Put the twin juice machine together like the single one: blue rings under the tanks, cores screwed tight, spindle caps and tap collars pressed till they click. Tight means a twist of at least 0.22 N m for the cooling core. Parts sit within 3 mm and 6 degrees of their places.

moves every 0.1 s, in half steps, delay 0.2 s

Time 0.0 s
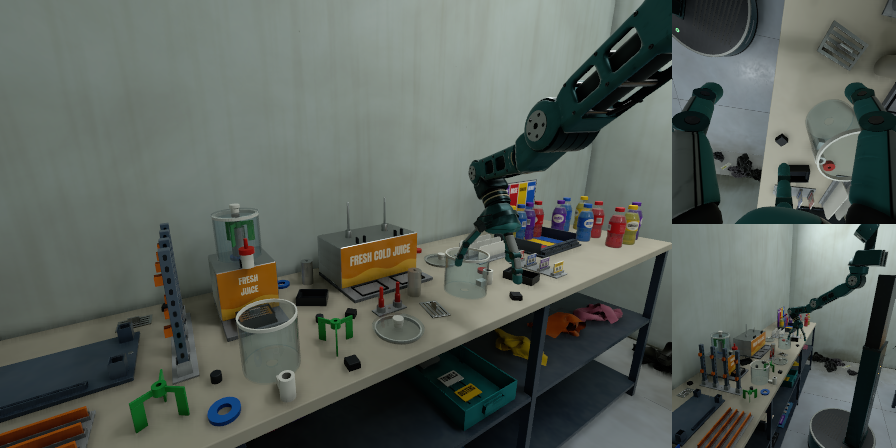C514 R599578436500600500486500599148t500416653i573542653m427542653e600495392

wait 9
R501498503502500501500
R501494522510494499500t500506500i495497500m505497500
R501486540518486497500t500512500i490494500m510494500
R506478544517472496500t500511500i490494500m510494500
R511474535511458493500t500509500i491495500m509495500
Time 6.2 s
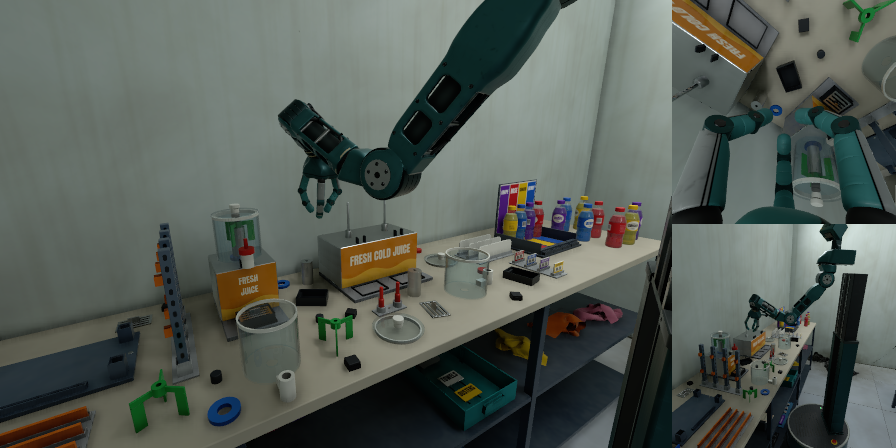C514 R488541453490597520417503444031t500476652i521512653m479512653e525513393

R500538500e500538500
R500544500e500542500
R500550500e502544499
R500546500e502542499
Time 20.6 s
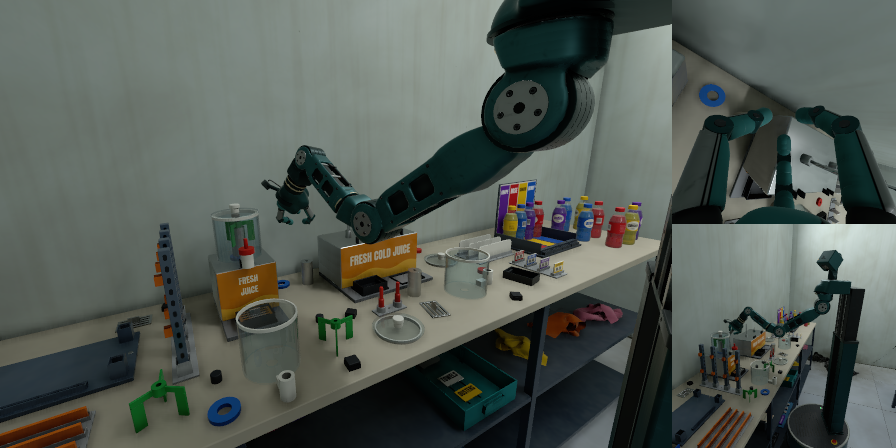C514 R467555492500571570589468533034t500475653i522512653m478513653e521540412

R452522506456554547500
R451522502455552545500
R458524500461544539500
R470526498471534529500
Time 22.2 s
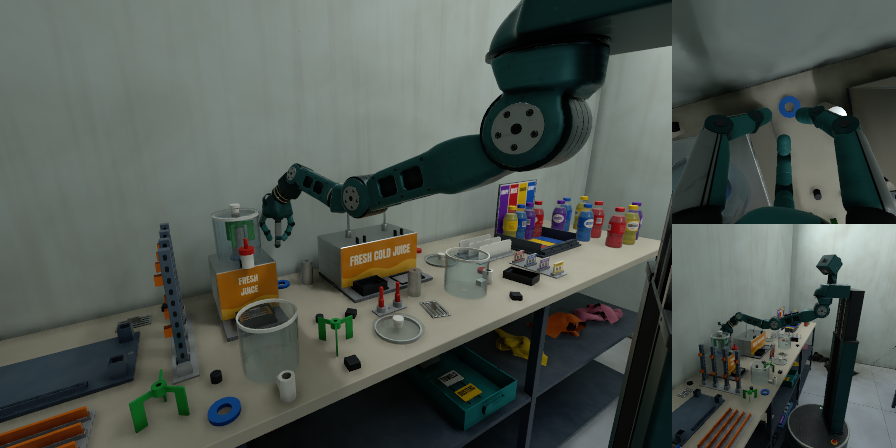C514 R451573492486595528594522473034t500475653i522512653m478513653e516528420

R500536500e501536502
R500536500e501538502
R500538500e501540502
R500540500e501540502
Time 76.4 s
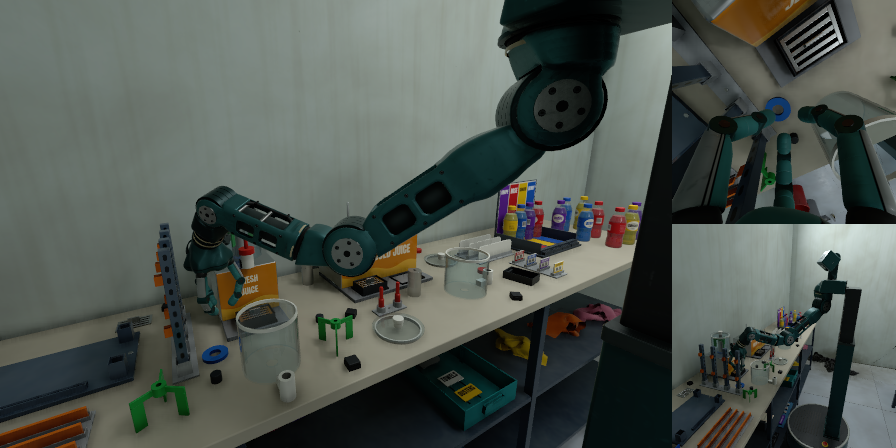C514 R431584409503600506583501444030t500479653i524514653m481511652e506543379

Rt500505500i496497500m504498500
Rt500505500i495497500m504498500
R500500500t500505500m504497500
Rt500505500i495497500m504498500
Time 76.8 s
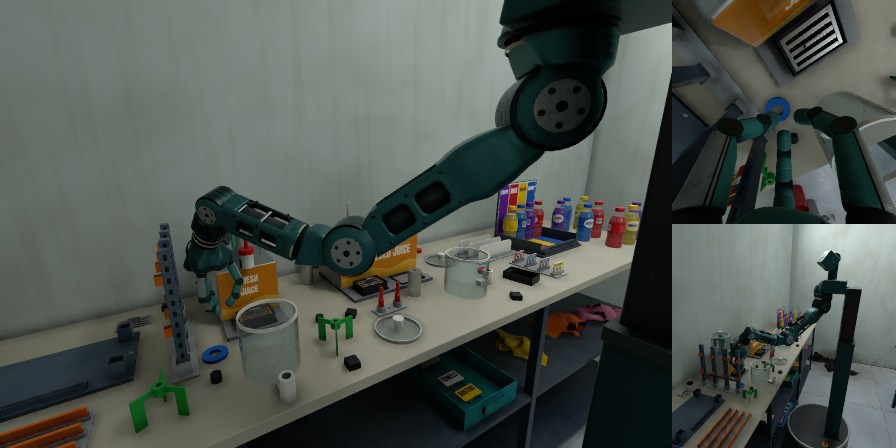C514 R431584409503600506583501444019t500486652i519511653m485508653e506543379

Rt500505500i495497500m505497500
Rt500505500i495497500m505497500
Rt500504500i495497500m505497500
R500494500i495497500m505497500
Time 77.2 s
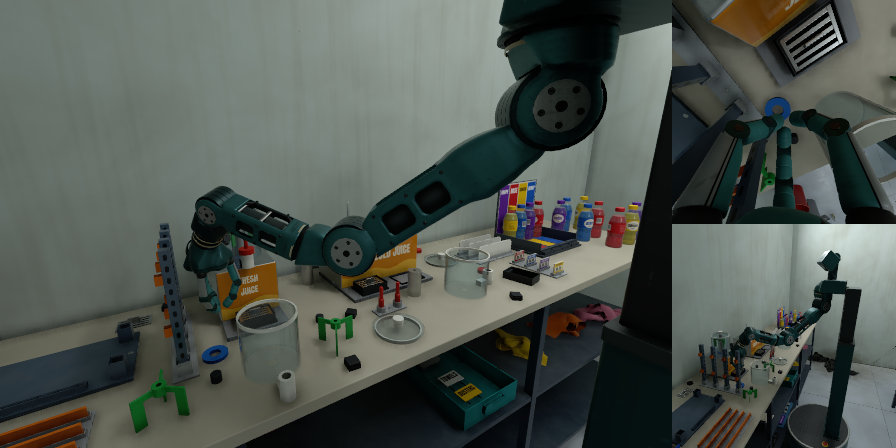C514 R431584409503600506583501444007t500492653i513508653m490506653e506543379

R500488500t500497499i497499499m500500499
R498494497498500501500t500492499i503502499m495503498
R498508494496502501500t500487499i509505499m490506498
R495520491t500484500i514508500m486508500
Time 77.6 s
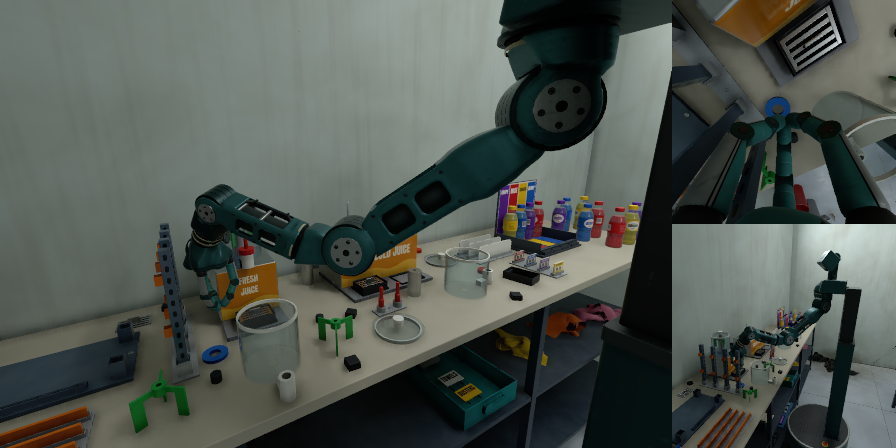C514 R431583409503600506583501444001t500493653i509505653m492504654e506542379

R494526489498500501500t500482500i516509500m484509500
R494530489498498501500t500482500i516509500m484509500
R497532492497498502500t500483500i516509500m484509500
R497532492497498502500
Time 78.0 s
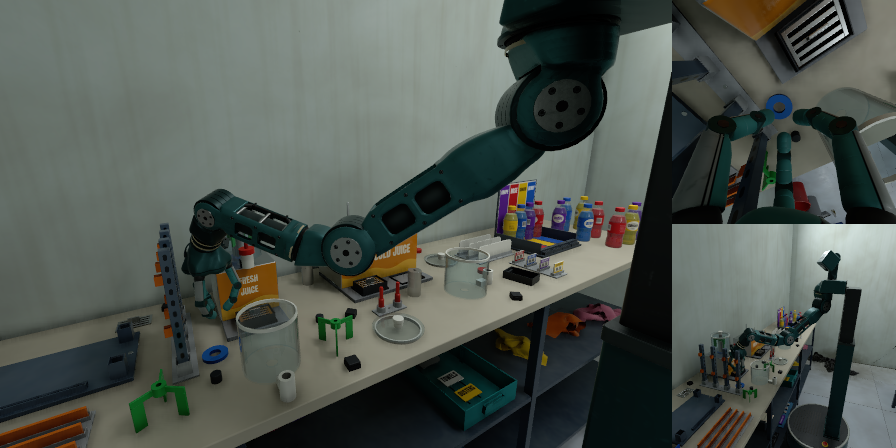C514 R430586407503600504582500443032t500475653i521512652m479512652e506543379

R498532494498498501500t500494500
R497532492498498501500
R495532491497498502500
R495528491497498502500
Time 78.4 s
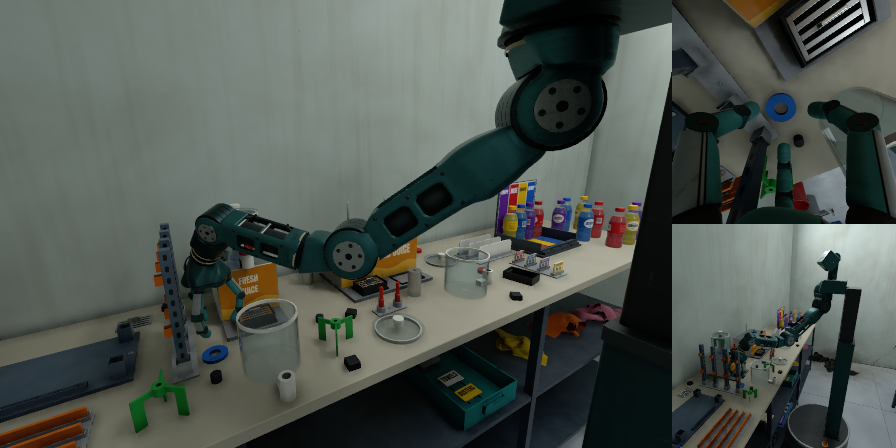C514 R429593405502600502583500444066t500458653i536521652m465520652e507544378

R497526492498498501500
R497524492498498501500
R498520494
R499516498
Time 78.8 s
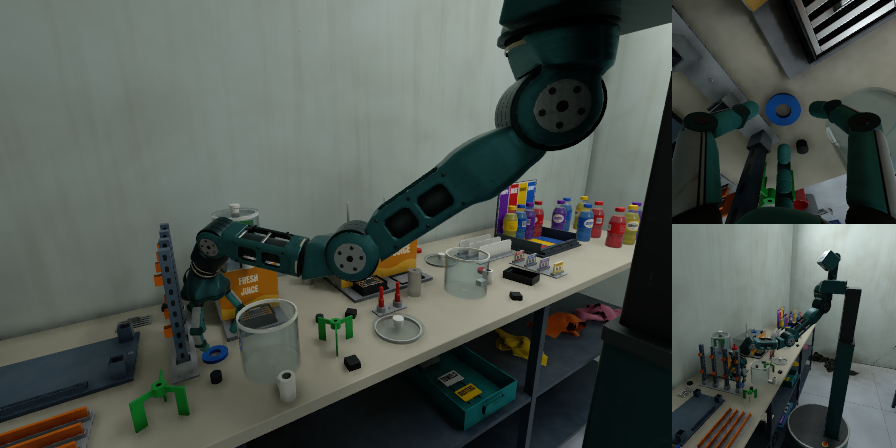C514 R429600403501600501584500446067t500458653i536521652m464521652e507544378

R500512500
R500506500
hold
hold
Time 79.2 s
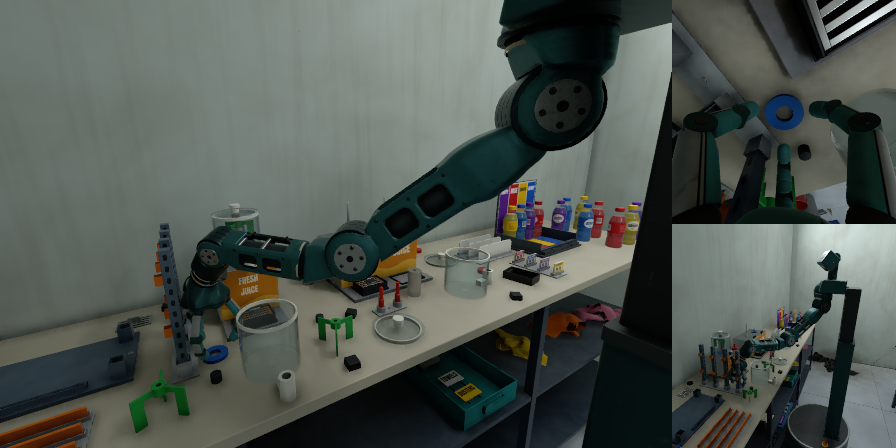C514 R428604402500600500584500446067t500458653i536521652m464521652e507544378

R500512500
R500522500
R501526502500498500500
R501524502
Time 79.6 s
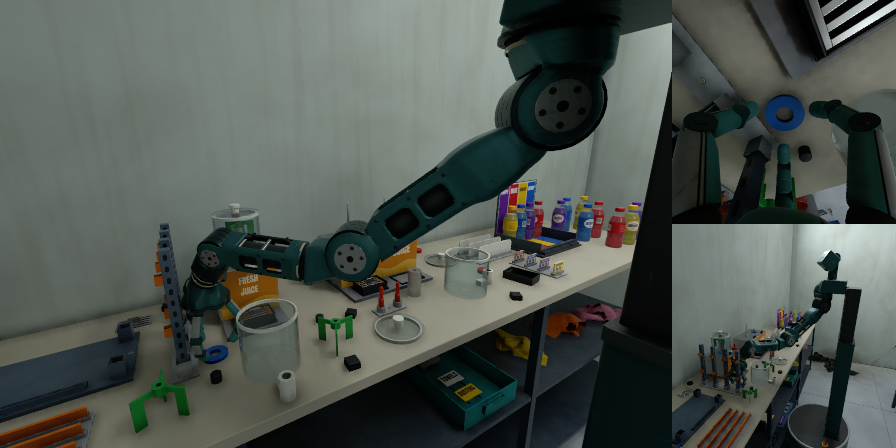C514 R428605402500600500584500446067t500458653i536521652m464521652e507544378

R501516502
hold
R500502500
hold
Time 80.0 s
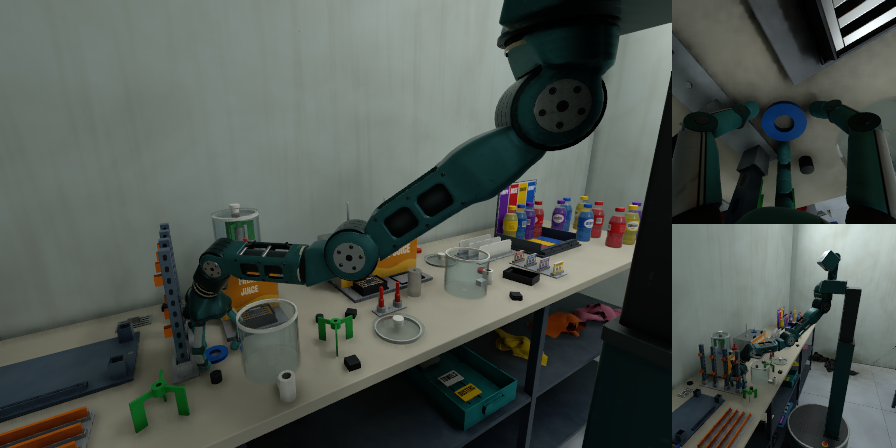C514 R428610403500600500585500447067t500458653i536521652m464521652e507544378

Rt500503500i498499500m502499500
Rt500505500i496498500m504498500
Rt500505500
Rt500505500i496498500m504498500
Rt500505500i496498500m504498500
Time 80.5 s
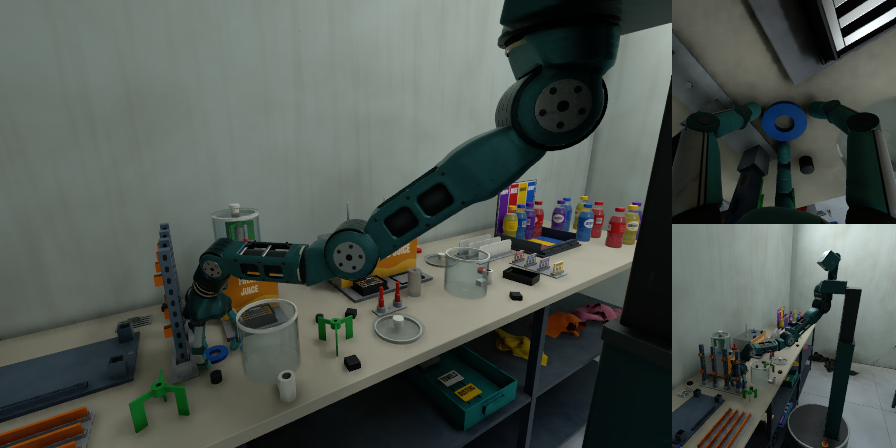C514 R428610402500600500585500447063t500461653i535520652m465520652e507544378

Rt500505500i496498500m504498500
Rt500505500i496498500m504498500
Rt500505500i496498500m504498500
Rt500502500i499500500m504498500
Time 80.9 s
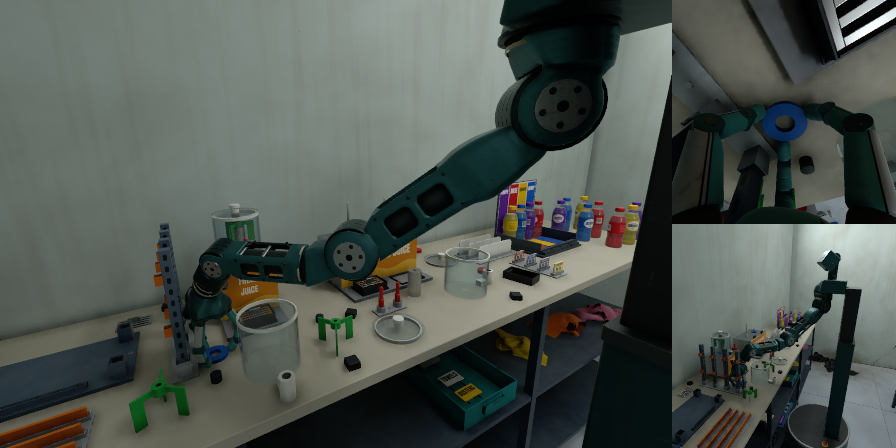C514 R428610403500600500585500447052t500467653i530517652m469518652e507544378

Rt500502499i498499499m502499499
Rt500505498i494496498m506497498
Rt500506498i492496498m506496498
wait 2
R500492500
R500482500
R498476501
R500476500
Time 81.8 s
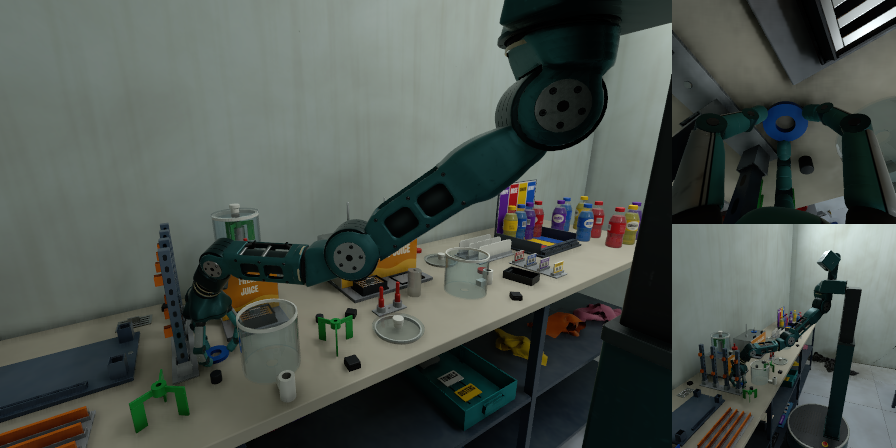C514 R428609403500600500585500447048t500469652i529517652m471517652e507544378

R500476500
R500478500
R500486500
R500496500
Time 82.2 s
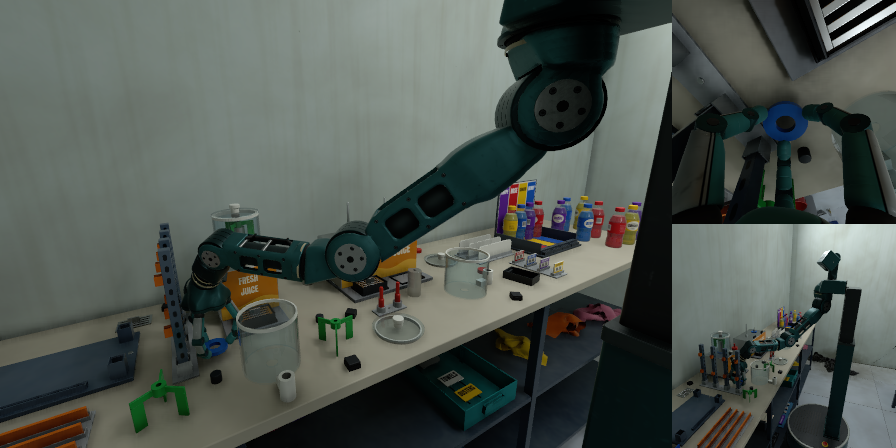C514 R428604403500600500585500447048t500469652i529517652m471517652e507545378

hold
hold
R503464508505498503500
R508428517512498506500
R519410524514500504500
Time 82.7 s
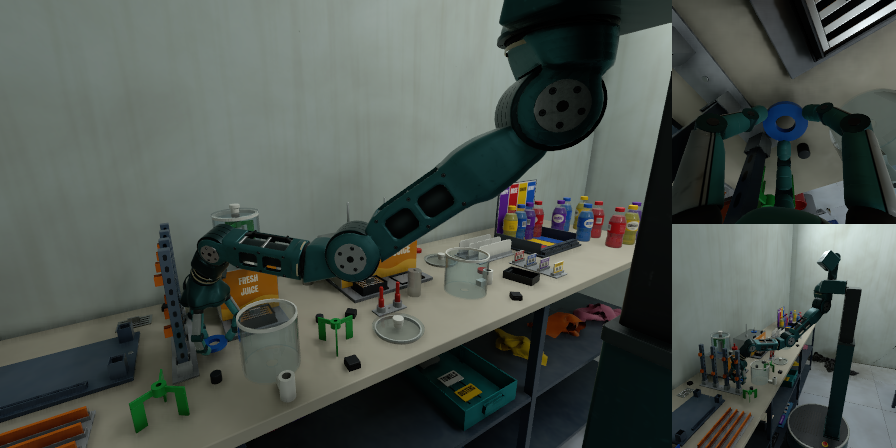C514 R428602403500600500585500447048t500469652i529517652m471517652e507545378

R524404524512502503500
R526400523507508499500
R525400521501516494500
R529400523495520494500
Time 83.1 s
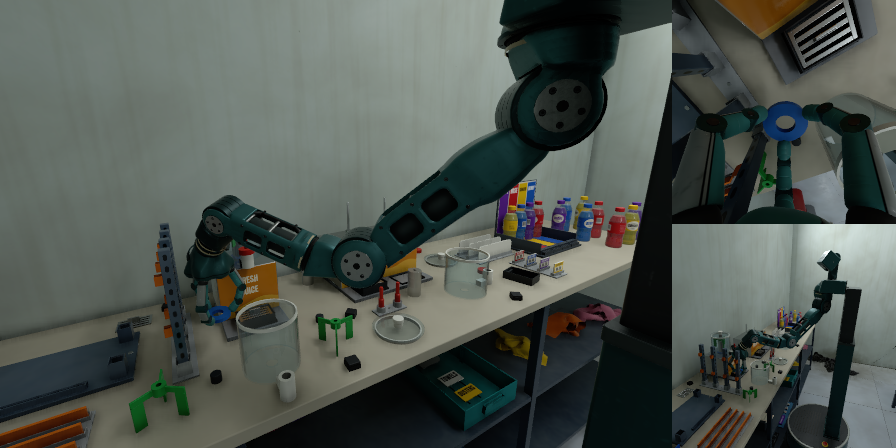C514 R432584407496599510585508447048t500469652i529517652m471517652e510548378

R534402527494522492500
R541410536494524492500
R549420545493526495500
R558434556498524497500
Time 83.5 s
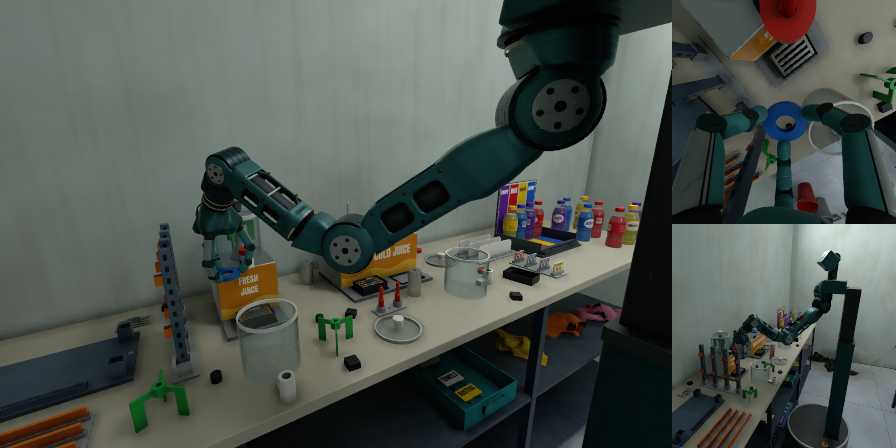C514 R438562412501600508577504436048t500469652i529517652m471517652e505541381

R562446566500522500500
R564458571500522500500
R564464577502522499500
R563470583502520499500
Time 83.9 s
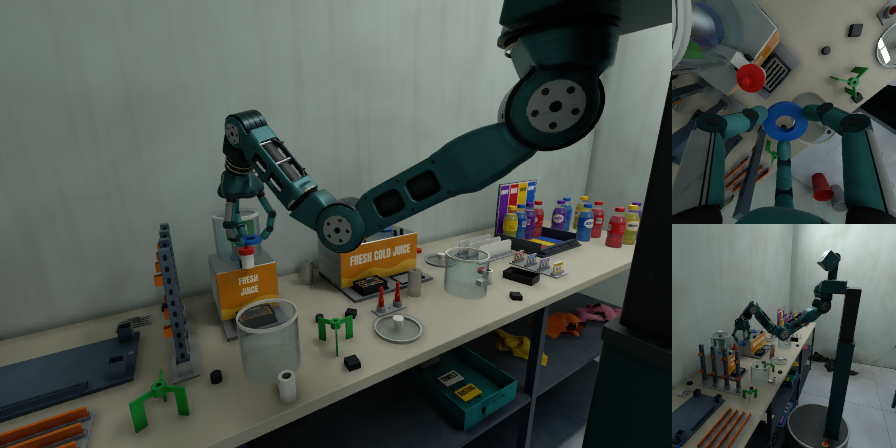C514 R450547424504600505564502423048t500469652i529517652m471517652e504535390

R561474584500520500500
R560478585497520500500
R557480588497520500500
R558484589500520500500
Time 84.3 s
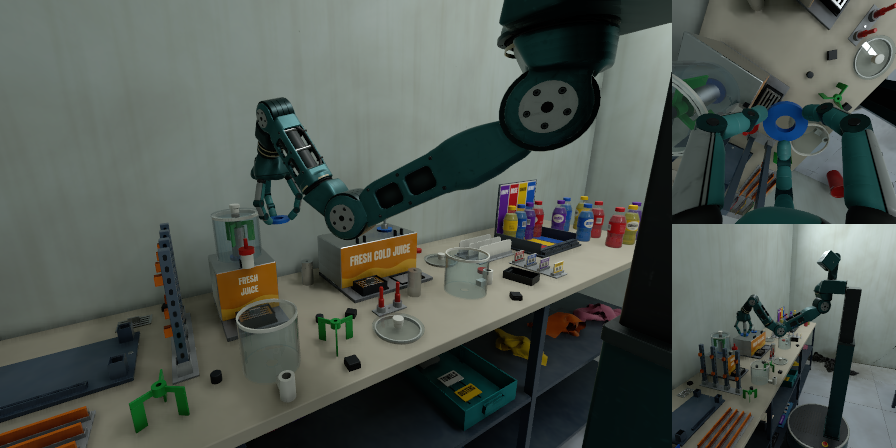C514 R465540442504600504551502414048t500469652i529517652m471517652e508533401

R558484586500520500500
R558486586498518501500
R558486586500518503500
R563488586501520502500
